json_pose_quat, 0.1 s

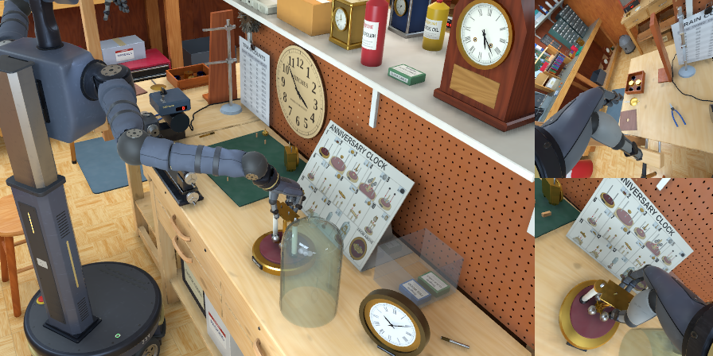R 60 -808 163, 2 -3 -100, 87 -49 3, 40, tips 15 18 125, 24 73 126, 6 74 125, -10 43 56, -22 42 51. L 540 175 456, 0 0 -100, -100 0 0, 96, tips 15 12 123, 21 -106 124, 4 -106 125, -13 -107 122, -28 -104 102. Base. Camera -1114 -1381 1111, 74 40 -54, 48 -88 0
{"right": {"position": [0.060, -0.808, 0.163], "rotation": [0.017, 0.863, 0.505, 0.001], "gripper": 0.040, "thumb": [0.015, 0.018, 0.125], "index": [0.024, 0.073, 0.126], "middle": [0.006, 0.074, 0.125], "ring": [-0.010, 0.043, 0.056], "little": [-0.022, 0.042, 0.051]}, "left": {"position": [0.540, 0.175, 0.456], "rotation": [0.000, 0.707, -0.707, 0.000], "gripper": 0.096, "thumb": [0.015, 0.012, 0.123], "index": [0.021, -0.106, 0.124], "middle": [0.004, -0.106, 0.125], "ring": [-0.013, -0.107, 0.122], "little": [-0.028, -0.104, 0.102]}, "base": [0.000, 0.000, 0.000]}

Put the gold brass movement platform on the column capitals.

{"right": {"position": [0.060, -0.808, 0.164], "gripper": 0.044, "thumb": [0.015, 0.016, 0.125], "index": [0.024, 0.076, 0.126], "middle": [0.006, 0.076, 0.125], "little": [-0.021, 0.041, 0.051]}, "left": {"position": [0.541, 0.176, 0.456]}}
